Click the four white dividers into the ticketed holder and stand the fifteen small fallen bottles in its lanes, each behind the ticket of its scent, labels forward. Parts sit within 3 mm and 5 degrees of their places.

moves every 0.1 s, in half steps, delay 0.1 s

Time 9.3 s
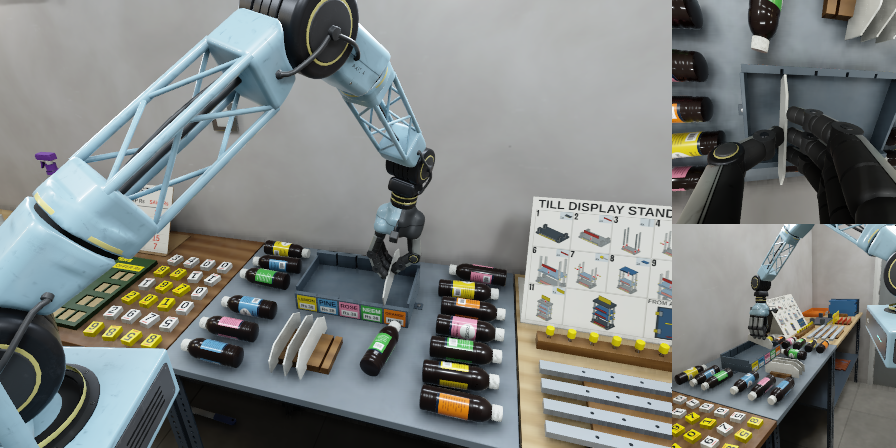C528 R526652475486599506407485533000t500490674i530511678m500511677r470511677e488508397

R497530499t500522489m500485494r500486495
R498536501t500523488i500486494m500486494r500486494
R498540501
R498534501
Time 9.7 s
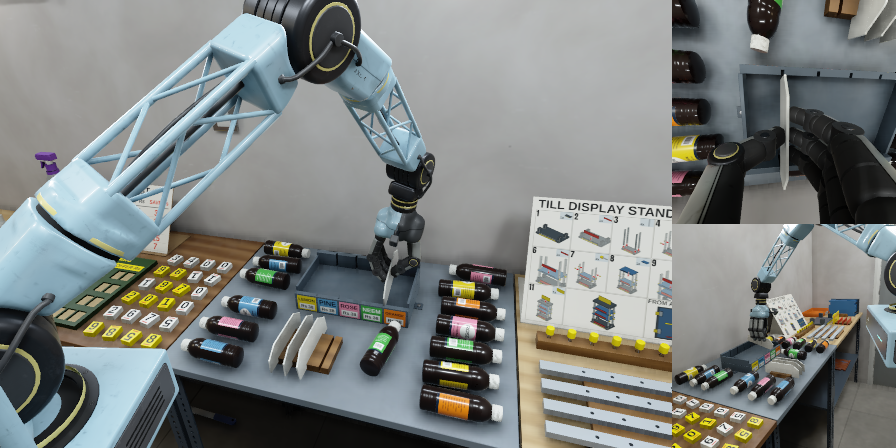C528 R526655475486599505407485533000t500491673i530512678m500512678r470512678e488510398

R498530501
R498526501
hold
R500510500
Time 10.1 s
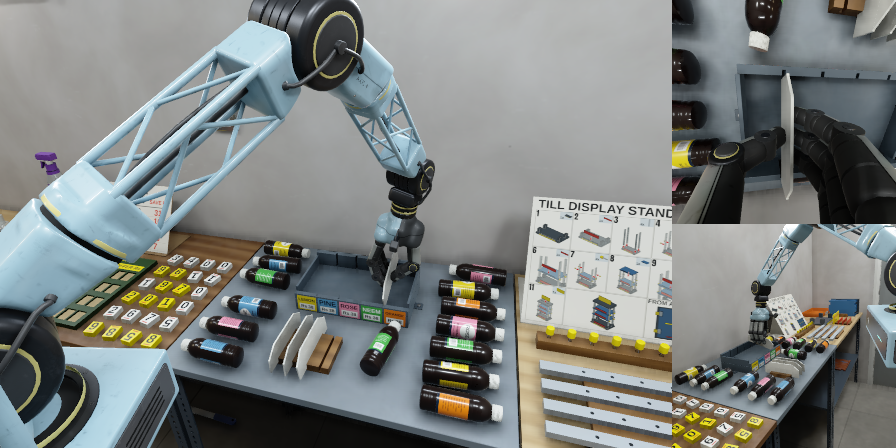C528 R526658474486599505407485533000t500492673i530513678m500512678r470512678e489512399

R500500500
R499494503
R499490503
R500490500
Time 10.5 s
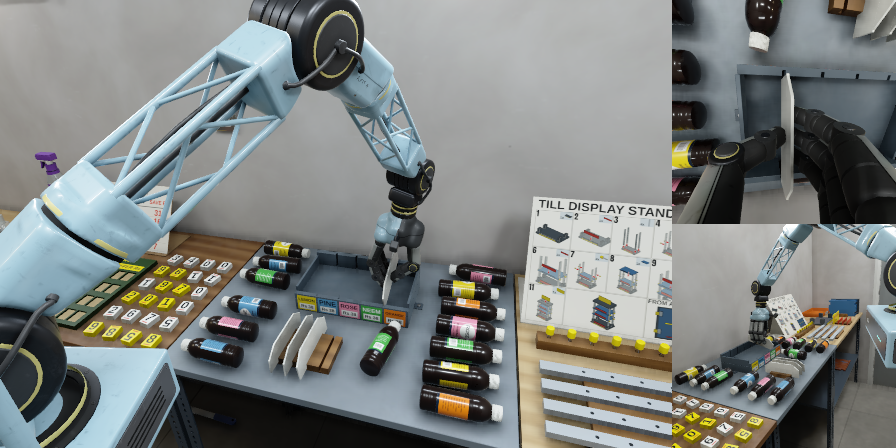C528 R525657475486599505407485533000t500492673i530513678m500513678r470512678e489512399

hold
hold
hold
hold
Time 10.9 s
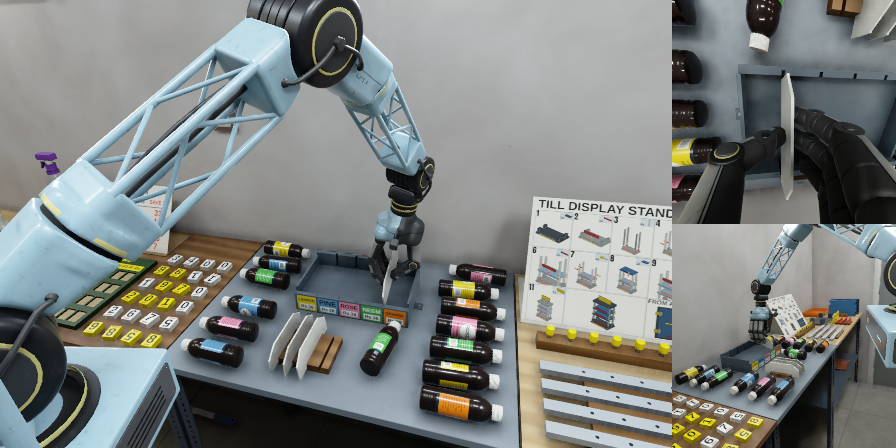C528 R526656475486599505407485533000t500492673i530513678m500513678r470512678e488511399

R500498500
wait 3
R501488502489498506500
R503476501477498512500
R504472501468500517500
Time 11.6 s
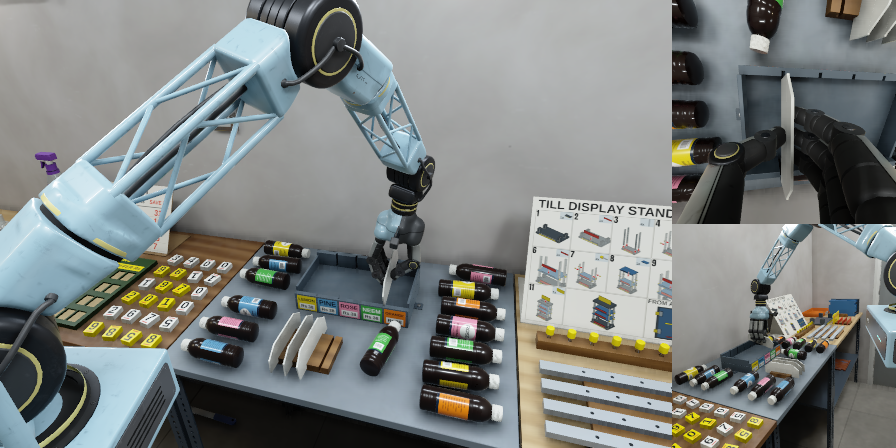C528 R526655474485599502407485533000t500492673i530513678m500513678r470512678e488512399

R506476498467500520500
R504486499477500514500
hold
R497498499
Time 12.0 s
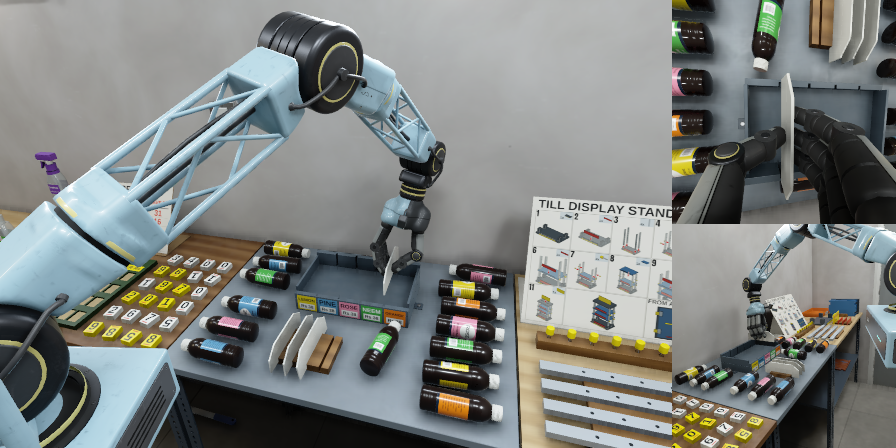C528 R526650474473595482409481536000t500492673i530513678m500513678r470512678e489522407

hold
hold
R499502498
R497502497
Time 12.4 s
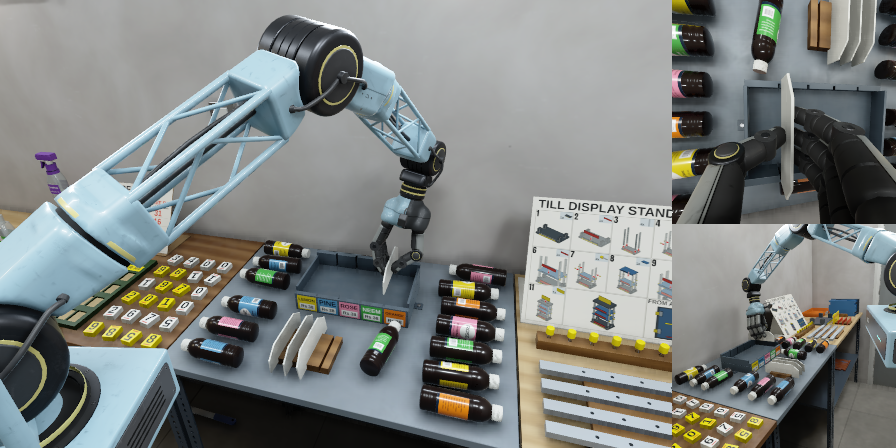C528 R526650474473594481409481536000t500492673i530513678m500513678r470512678e489522407

R497506499
R500510500
R500516500
R500516500
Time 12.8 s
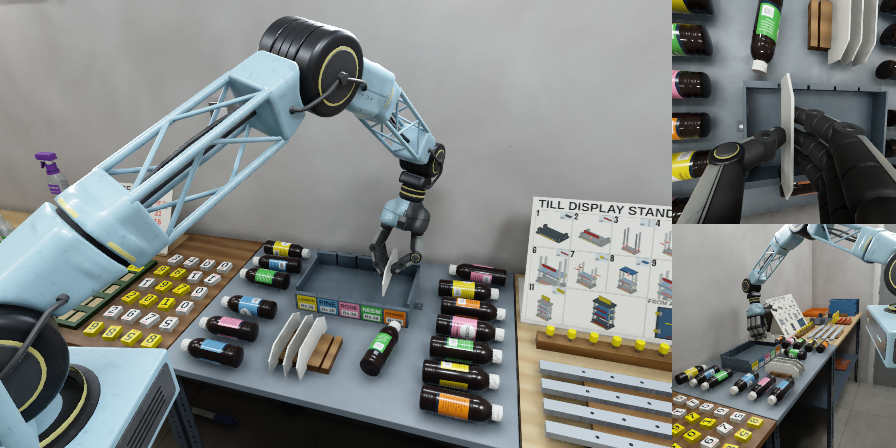C528 R526652474473594481409481537000t500492673i530513678m500513678r470512678e489523407

R500510500
R500504500
hold
hold
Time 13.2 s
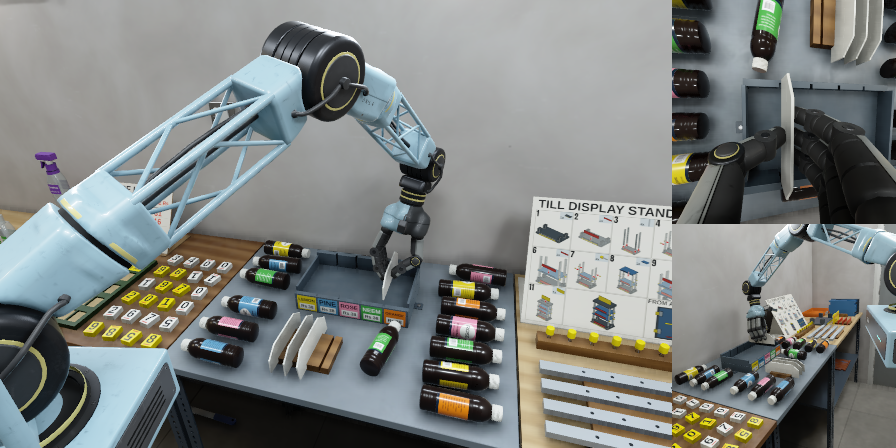C528 R526654474473594481409481537000t500492673i530513678m500513678r470512678e490524408

R501510502
R504520505
R503526503
R501526502
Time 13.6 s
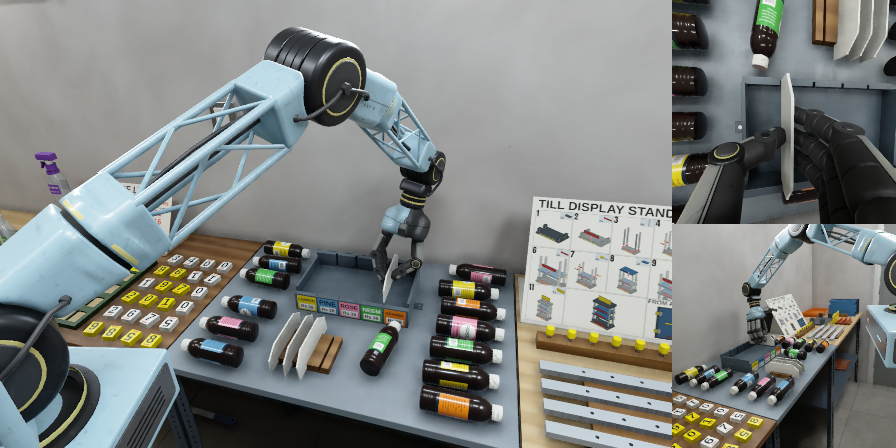C528 R526657474473594481409481537000t500492673i530513678m500513678r470512678e490526409

R500524500500500500500
R500524500
R500522500
R500518500
